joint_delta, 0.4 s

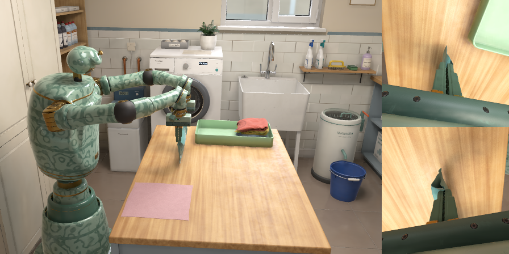R joints 113 18 -97 73 137 -110 0, 582 -93 134, 0 0 -100, -100 1 0, 1. L joints 111 22 -93 72 135 -112 -4, 593 122 135, 1 -2 -100, 100 -3 1, 2. Torso joints 259. Base. Camera 703 -1603 778, -4 93 -36, 100 5 1

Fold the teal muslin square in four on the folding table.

R509493501483514485497499 L510494500487514486500503 B500500500
